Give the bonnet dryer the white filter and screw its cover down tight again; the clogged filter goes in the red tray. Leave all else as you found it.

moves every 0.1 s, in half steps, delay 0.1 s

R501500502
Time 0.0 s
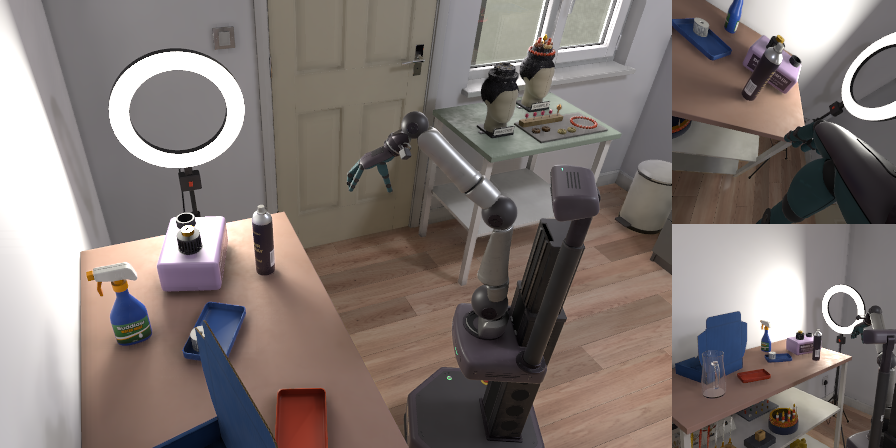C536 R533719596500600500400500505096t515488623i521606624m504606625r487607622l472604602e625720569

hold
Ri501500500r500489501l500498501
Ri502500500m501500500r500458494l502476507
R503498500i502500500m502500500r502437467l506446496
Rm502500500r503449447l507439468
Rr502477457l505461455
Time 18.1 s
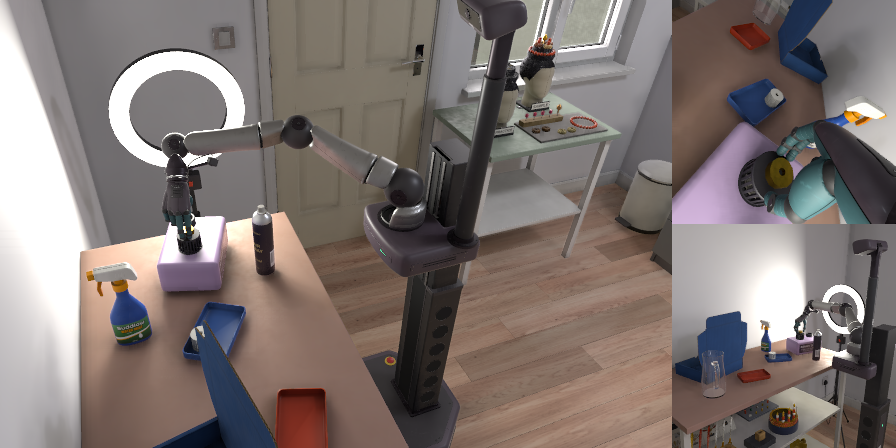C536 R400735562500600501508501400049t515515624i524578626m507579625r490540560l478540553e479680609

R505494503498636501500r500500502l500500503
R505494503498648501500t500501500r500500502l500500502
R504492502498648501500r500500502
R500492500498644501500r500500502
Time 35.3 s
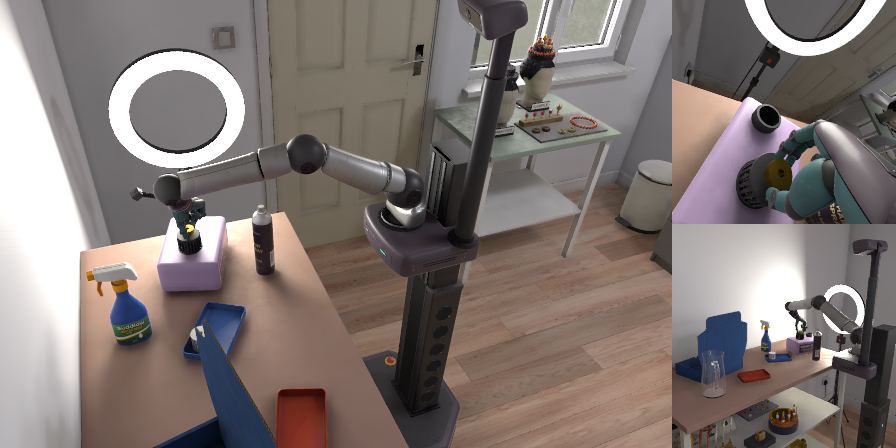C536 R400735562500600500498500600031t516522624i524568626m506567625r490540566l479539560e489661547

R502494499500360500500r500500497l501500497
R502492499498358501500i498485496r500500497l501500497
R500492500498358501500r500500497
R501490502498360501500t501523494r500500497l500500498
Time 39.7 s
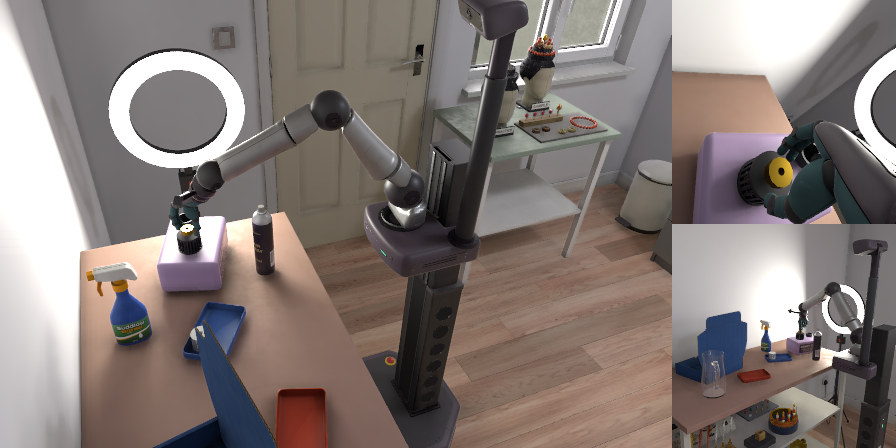C536 R400734562501600498420502561049t515515624i524579625m506579625r490540566l478539560e502641559

R504498499503638500500
R504500499503636500500
R503500500502624499500
R503500500502608499500
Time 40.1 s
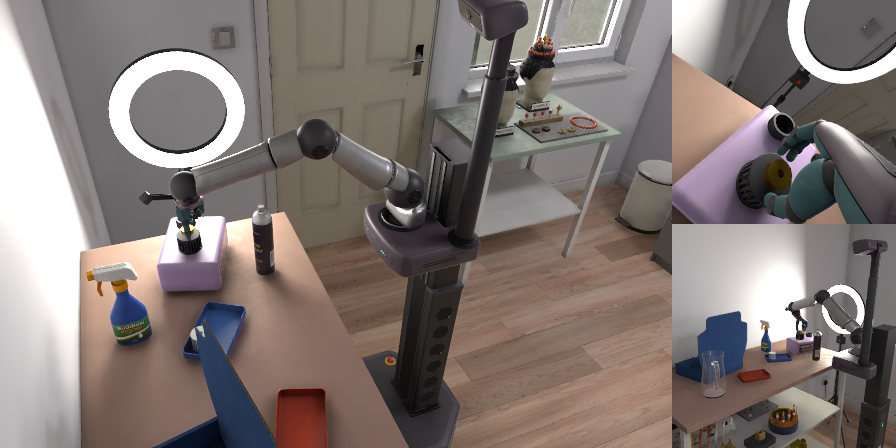C536 R400734562499600499482501598049t515515624i524579625m506579625r490540566l478539560e492655547

R503500500500576497500
hold
hold
hold
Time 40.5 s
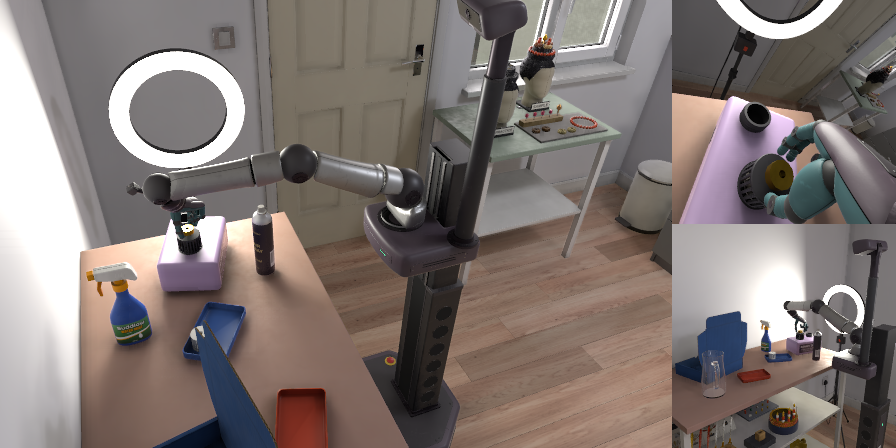C536 R400734562500600500529500596049t515515624i524579625m506579625r490540566l478539560e482672549

R504498502500502500500
hold
hold
R501500502500498500500t500505500i500495500m500496500
R503500500500496500500m500495500
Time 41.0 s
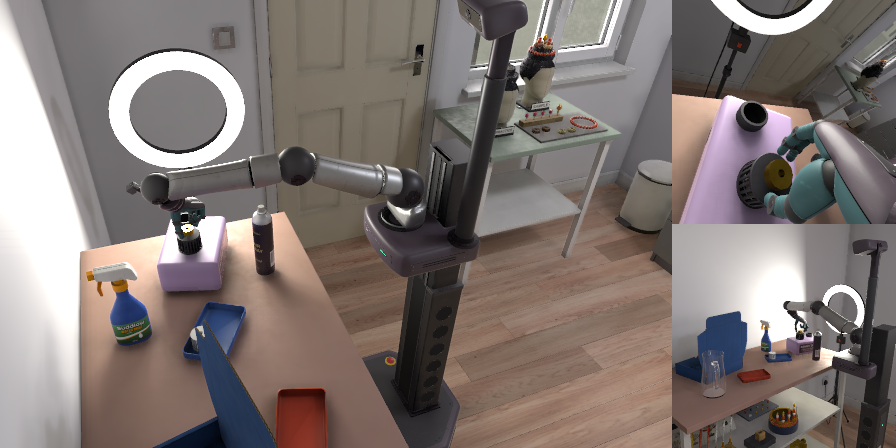C536 R400734562500600500532500595049t515515624i524579625m506579625r490540566l478539560e481673549

R503500500500494500500t500505500i500495500
R503498500500492500500t500504500i500495500m500495500
R503498503500492500500t500504500i500495500m500495500
R503498503500488500500t500504500i500495500
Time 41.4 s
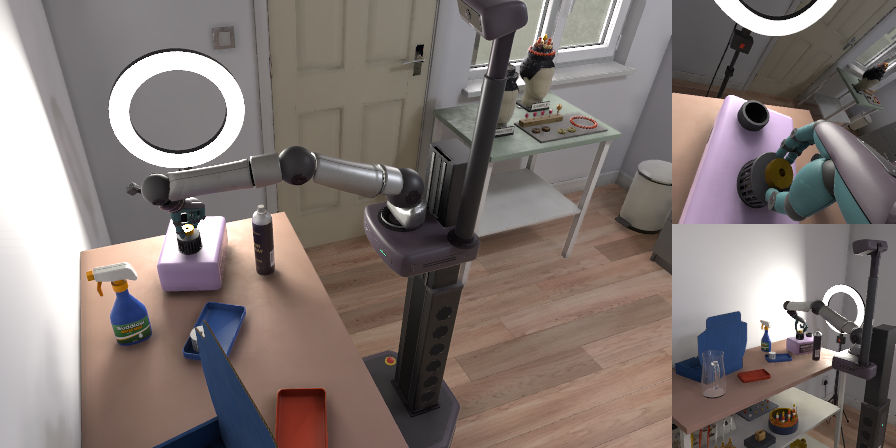C536 R400735561500600500529500596038t515520624i523572625m506573625r490540566l478539560e482672549

R504498502500478500500t500504500i500498500m500495500
R506498500500462500500t500499500i500501500m500495500
R504498499498432501500t500502500i500499500m501500500
R504498499498400501500t500511498i499494499m500497499r500500498l501500499e572394499
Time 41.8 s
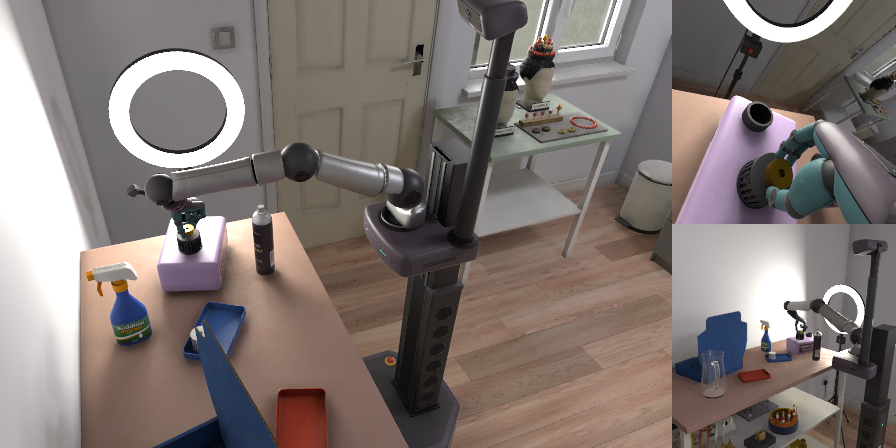C536 R400734561500600500520500598033t516522625i524570626m506568626r490540566l478539560e484668547

R504496499498376501500t500519495i499490498m500494497r500500497l501500497
R503496500500364500500m500493497
R503494500500360500500t500519495i499490498m500492497r500500497l501500497
R501494502501360502500t501520494i499488497m500490496r500500497l501501497
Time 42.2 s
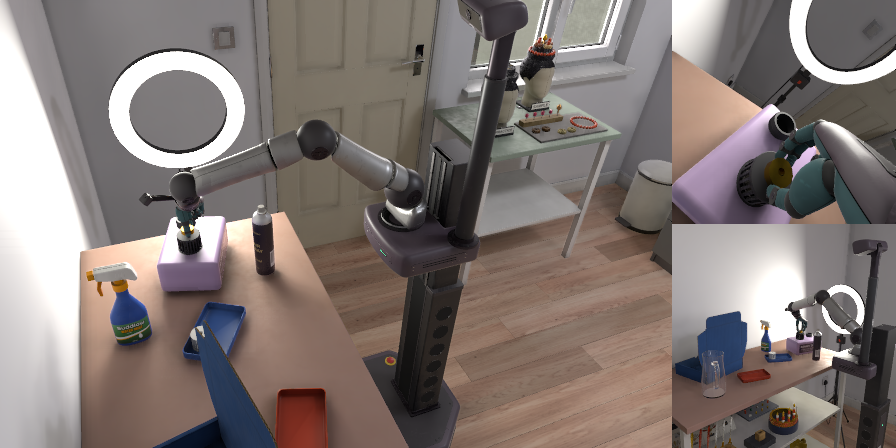C536 R400734561501600499463501593030t516524624i524569626m506568625r490540564l479539557e496651549

R500492503500360503500t501523493i498487496m500489496
R498490501498362501500r500500497l500500498
R498490501498368501500l500500498e503468669
R500488503498374501500r500501497l500500498
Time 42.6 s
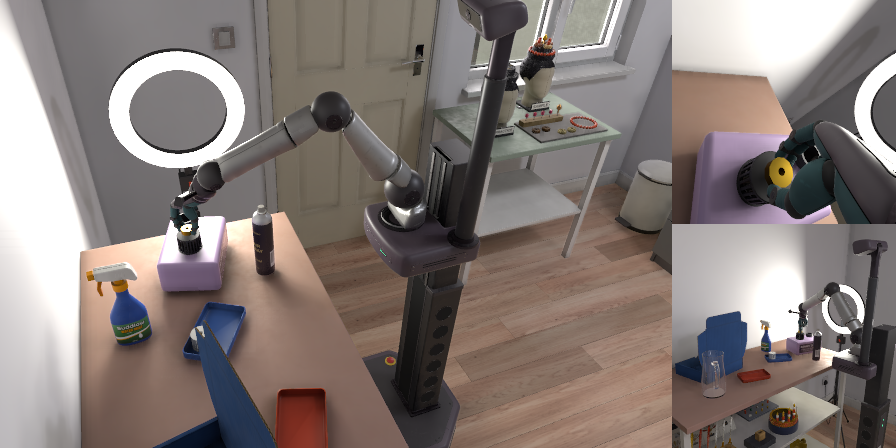C536 R400734562502600500410502543029t516525624i524569625m506568625r490540561l479540554e503639563

R500488503497380503500
R501490504497382503500
R501492504497378503500r500501498l500501499
R502494506496370501500
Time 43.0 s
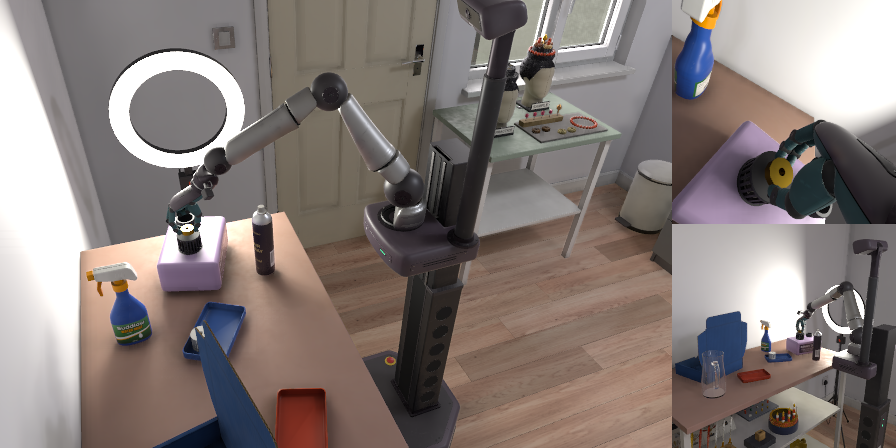C536 R400734562502600502402502478029t515525624i524569625m506568625r490541558l479540552e501640591

R502496506496364501500
R502498506493362501500t504522494r499501499l500501499
R504498505493360501500
R505498503496362501500
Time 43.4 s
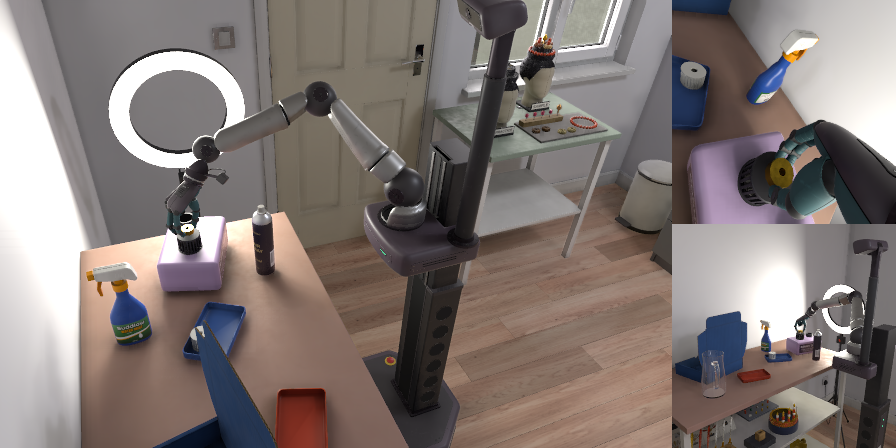C536 R400734561501600502440502420029t514525624i524569625m506569625r490542556l478541551e493659616

R506496500497370500500
R504494502500386500500
R506494500499420498500
R506496500500454500500
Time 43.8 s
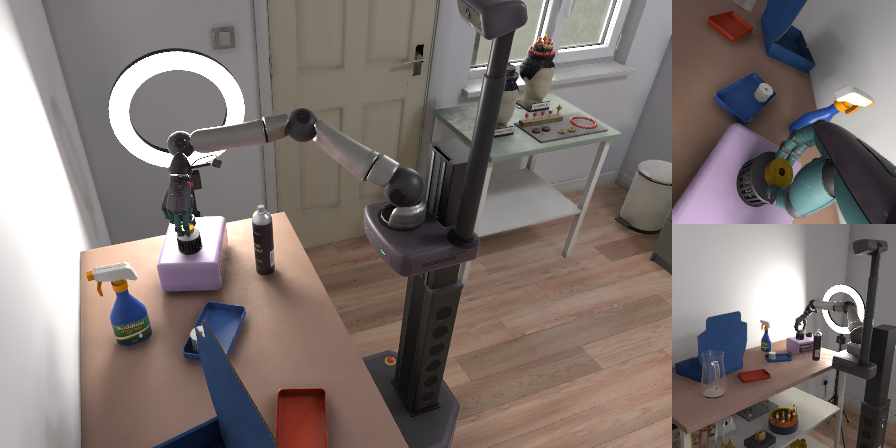C536 R400734562500600500506500400029t515525624i524569625m506568625r490542556l478541551e480678611

hold
hold
R504498502502498499500
hold
